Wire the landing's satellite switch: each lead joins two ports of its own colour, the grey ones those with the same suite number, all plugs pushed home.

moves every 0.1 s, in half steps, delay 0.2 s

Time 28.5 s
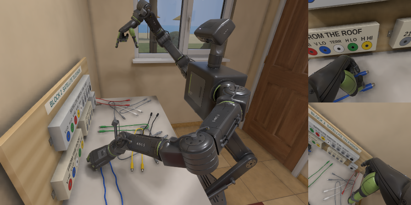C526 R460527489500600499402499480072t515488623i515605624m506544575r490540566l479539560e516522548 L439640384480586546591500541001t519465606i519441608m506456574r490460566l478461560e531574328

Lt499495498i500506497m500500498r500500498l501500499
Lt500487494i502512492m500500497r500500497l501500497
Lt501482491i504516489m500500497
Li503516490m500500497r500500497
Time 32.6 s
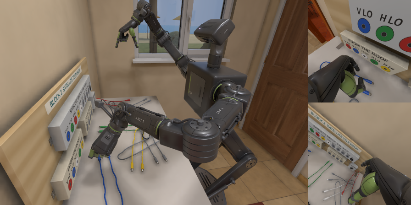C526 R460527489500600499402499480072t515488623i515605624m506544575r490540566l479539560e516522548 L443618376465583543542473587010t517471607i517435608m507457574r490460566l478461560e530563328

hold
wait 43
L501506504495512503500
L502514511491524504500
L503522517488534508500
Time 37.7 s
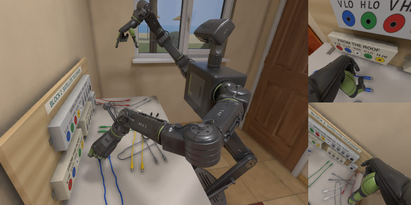C526 R460527489500600499402499480072t515488623i515605624m506544575r490540566l479539560e516522548 L444624380473586544570486570010t517471607i517435608m507457574r490460566l478461560e532566326

L500524518491540512500
L501520515494532511500
L502514511496524509500
L503506505497512505500
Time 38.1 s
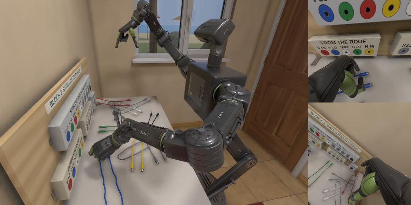C526 R460527489500600499402499480072t515488623i515605624m506544575r490540566l479539560e516522548 L444631385479587545590498544010t517471607i517435608m507457574r490460566l478461560e533568325

L502500500500504502500
hold
hold
hold
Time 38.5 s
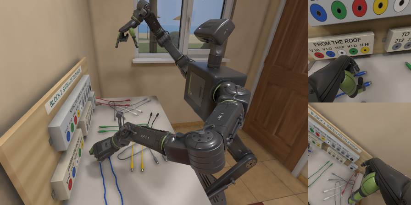C526 R460526489499600499402499480072t515488623i515605624m506544575r490540566l479539560e516522548 L444631385480587546591500541010t517471607i517435608m507457574r490460566l478461560e533569325

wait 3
L500500500
L495510497500502500500
L487520493
L486524491500502500500
L489522494
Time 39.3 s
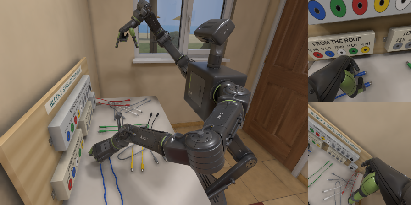C526 R460526489499600499402499480072t515488623i515605624m506544575r490540566l479539560e516522548 L442634385480587546592500540010t517471607i517435608m507457574r490460566l478461560e532570326

L495522497500502502500
L498520498
L500518498500500500500
L502516500
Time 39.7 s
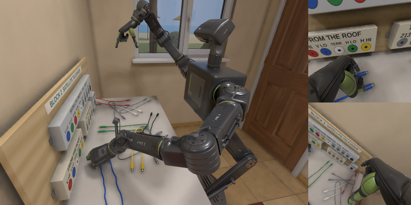C526 R460527489500600499402499480072t515488623i515605624m506544575r490540566l479539560e516522548 L440639384480587546592500539010t517471607i517435608m507457574r490460566l478461560e532573327

L502510500
hold
hold
hold
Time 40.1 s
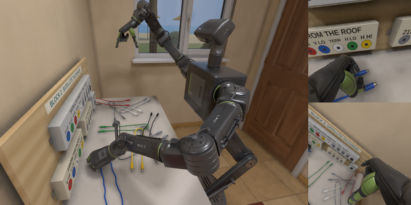C526 R461526489499600499402499480072t515488623i515605624m506544575r490540566l479539560e516522548 L440641384481586546592500539010t518471606i517435608m507457574r490460566l478461560e531575327

hold
Lt499500500
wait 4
Lt498500500
hold
hold
hold
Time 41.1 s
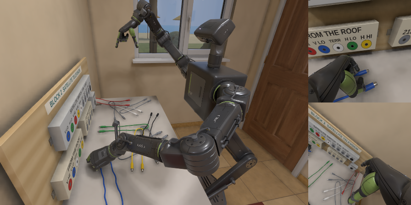C526 R460526489500600499402499480072t515488623i515605624m506544575r490540566l479539560e516522548 L440641384481586546592499539010t518471606i517435608m507457574r490460566l478461560e531574328

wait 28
L504500501
L502498500t500495500i501505500e498496502
Le498496502
Li500505500
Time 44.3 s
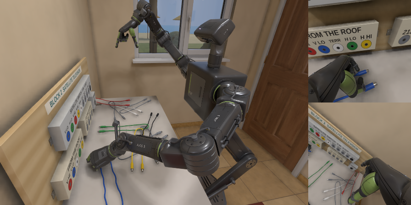C526 R460526489500600499402499480072t515488623i515605624m506544575r490540566l479539560e516521548 L440641384481587546592499539010t517471606i517435608m507457574r490460566l478461560e531574328

L504500501i500505500
Lt500499500i501505500
Lt500499500i501505500
Lt500500499i501503498
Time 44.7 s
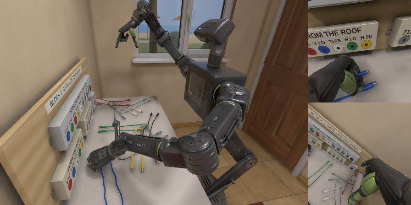C526 R460527489500600499402499480072t515488623i515605624m506544575r490540566l479539560e516521548 L440641384481587546592500539001t518466606i518441608m507457574r490460566l478461560e531574328

Lt501492495i502508494m500500498r500499498l501500498
Lt502485491i503514490m500500497r500500497
Lt502483490i503515490m500500497l501500497
Lt501485492i502514492m500500497r500500497
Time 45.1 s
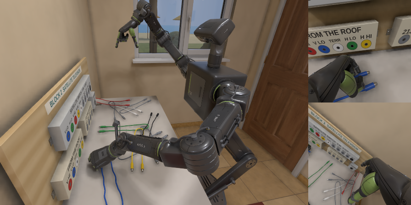C526 R460527489500600499402499480072t515488623i515605624m506544575r490540566l479539560e516521548 L440641384481587546592500539001t518466606i520443608m507457573r490459565l479461559e531574328

Lt501489495i502509496m500500497r500500497l501500497
Lt500491495i501508496m500500497
Lm500500497r500500497l500500498
Lm500500497l500500498
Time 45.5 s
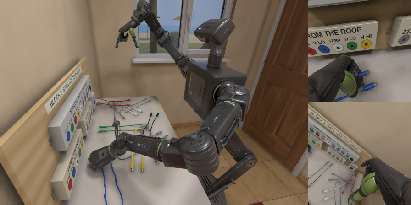C526 R460526489500600499402499480072t515488623i515605624m506544575r490540566l479539560e516521548 L440641384481587546592500539001t518466607i519443608m507457569r491460561l479461556e531574328

hold
Lt501491495m500500497r499499497l500499498
hold
hold
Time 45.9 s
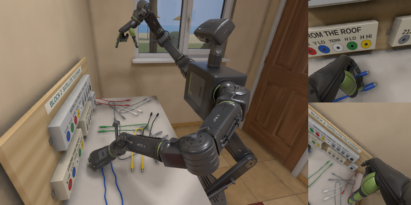C526 R460526489500600499402499480072t515488623i515605624m506544575r490540566l479539560e516521548 L440641384481587546592500539001t518466607i518443608m507456565r491460559l479460553e531574327

Lm500499499r500499499l500499499
hold
hold
Lm500499499r500498499l500499499
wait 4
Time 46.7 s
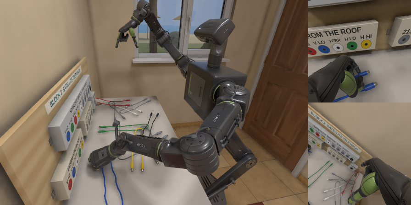C526 R460526489500600499402499480072t515488623i515605624m506544575r490540566l479539560e516521548 L440641384481587546592500539002t518466607i518443608m507455562r490457556l478458551e531574328

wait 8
L502472498500496500500
L503446496501490496500
L506436493504476491500
L508438491509462488500e496466499
L510444490511454484500t501490494i502509495e493468503
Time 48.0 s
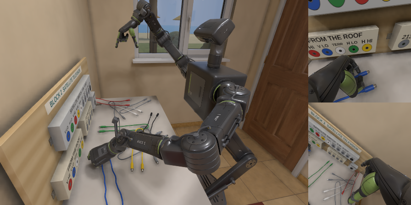C526 R460527489500600499402499480072t515488623i515605624m506544575r490540566l479539560e516521548 L440634383480587546589498545002t518466607i518443608m507455562r490457556l478458551e532570326

L511450488513452484500t501488493i502511494e491472506
L510454482513452486500t501486492i503512493
L513464476515452487500t501485491i503514491
L516472471517452487500t502483490i504516490
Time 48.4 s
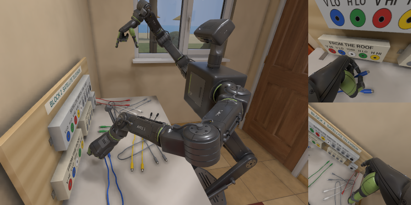C526 R460526489499600499402499480072t515488623i515605624m506544575r490540566l479539560e516522548 L442622380473585545568483572002t518466606i518443609m507455562r490457556l478458551e530563327

L519480465517452489500t501484490i503515490
L523486460518452492500t501488493i502511493
L523492456520452494500t501491495i502508495
L524496454519452496500e521500486
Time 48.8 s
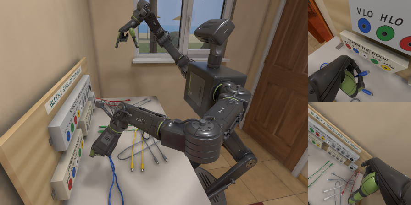C526 R460527489500600499402499480072t515488623i515605624m506544575r490540566l479539560e516522548 L445617373464582544535468588001t518465606i519443609m507455562r490457556l478458551e532562326

L522500452519452498500e519500486
L514504452518454500500e515504489
L503512454516458499500
L483522464512470500500
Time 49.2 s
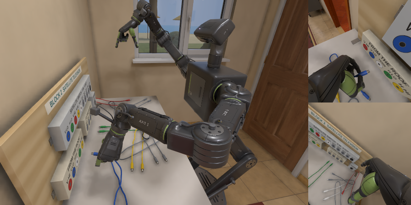C526 R460526489499600499402499480072t515488623i515605624m506544575r490540566l479539560e516522548 L449616363450577540501454589001t518465606i519443609m507455562r490457556l478458551e536563323

L464530474506484501500
L461530484502494500500
L465524491i501509494
L480514496t501489494i502511493
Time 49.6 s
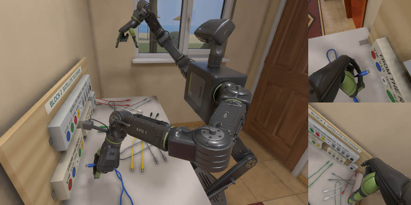C526 R460526489499600499402499480072t515488623i515605624m506544575r490540566l479539560e516522548 L443622355443574536484447583001t518465606i519443609m507455562r490457556l478458551e533567325

Lt501492496i501508495
L502496500
Li497509495
Li500509495
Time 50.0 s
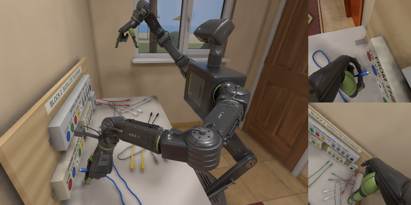C526 R460527489500600499402499480072t515488623i515605624m506544575r490540566l479539560e516522548 L439625354443574536484447583001t517465606i521443609m507455562r490457556l478458551e532568326

hold
hold
hold
hold
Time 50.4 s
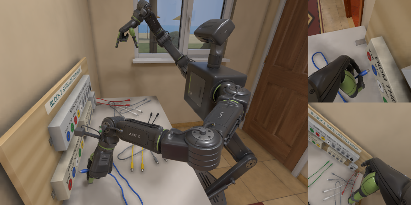C526 R460527489500600499402499480072t515488623i515605624m506544575r490540566l479539560e516522548 L439625354443574536484447584002t518466607i518443609m507455562r490457556l478458551e532568326

hold
hold
hold
hold
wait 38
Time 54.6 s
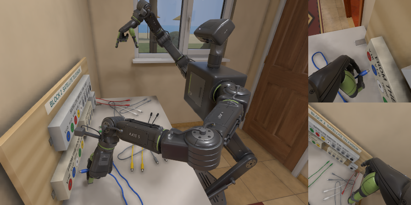C526 R460526489500600499402499480072t515488623i515605624m506544575r490540566l479539560e516522548 L439625354443574536484447584002t518466607i518443609m507455562r490457556l478458551e532568326

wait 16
L498498498500506500500
L496498497500512500500
L495498497498516498500
L495498497498520498500
L495498497498518498500
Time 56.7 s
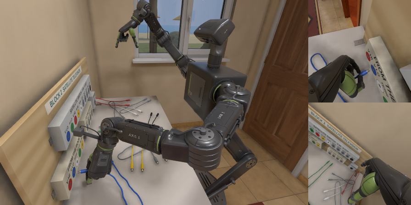C526 R460526489500600499402499480072t515488623i515605624m506544575r490540566l479539560e516522548 L439625354445574539489448584002t518466607i518443609m507455562r490457556l478458551e532568326

L496498497498512498500
L498496500500508500500
hold
L502498498
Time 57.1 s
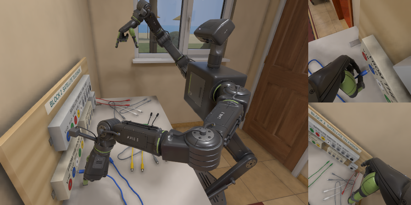C526 R460526489500600499402499480072t515488623i515605624m506544575r490540566l479539560e516522548 L437625354451576544498449586002t518466607i518443609m507455562r490457556l478458551e532568326

hold
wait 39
Lt502492496i502509494
hold
hold
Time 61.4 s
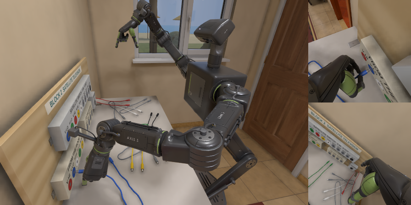C526 R460526489500600499402499480072t515488623i515605624m506544575r490540566l479539560e516522548 L437625354451575545499448586002t518466607i518443609m507455562r490457556l478458551e532568326

hold
hold
hold
hold
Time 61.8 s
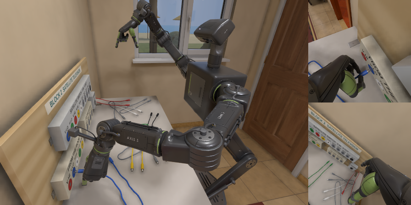C526 R460526489500600499402499480072t515488623i515605624m506544575r490540566l479539560e516522548 L437625354451575545499448586002t519467607i519444608m507455562r490457556l478458551e532568326

hold
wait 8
L498498500498502500500
L494498499498504500500t500491495e491490506
L494498499e491492506
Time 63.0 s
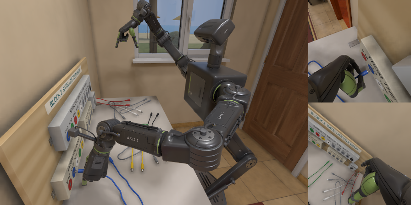C526 R460526489500600499402499480072t515488623i515605624m506544575r490540566l479539560e516522548 L437625354452575545499449586002t519467607i519444608m507455562r490457556l478458551e532568326

L494496499
L494496499
L494494499t501490495i502509495
L492490500t501488494i502511494
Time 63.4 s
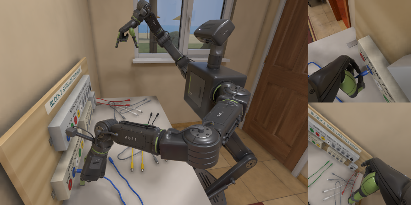C526 R461526489499600499402499480072t515488623i515605624m506544575r490540566l479539560e516522548 L436625353453576545500449586002t518466607i519443608m507455562r490457556l478458551e530567327

L492490500t502486492i503513492
L496494501t502484491i503514491
Lt501487492i502511493
Lt501487493i502512494
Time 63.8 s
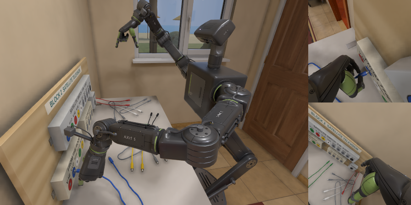C526 R460527489500600499402499480072t515488623i515605624m506544575r490540566l479539560e516522548 L434624353452576545500449586000t518460604i520449605m507455562r490457556l478458551e530567328

Lt499500503i499500503m499502512r500503510l501503509
Lt499498502
Lt499497501
Lt501494496i501506496m500499502r500500502l500500501
